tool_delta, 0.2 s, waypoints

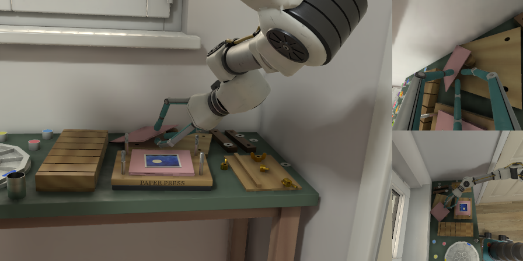R -67 338 1027, -61 55 56, 50 83 -27, 22, tips 0 -17 199, 15 8 200, -15 9 200. Base. Camera 380, 2 30 95, 100 -5 0

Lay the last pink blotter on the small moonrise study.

R500499504500500500501t500500501i500500500m500500500 B500500500
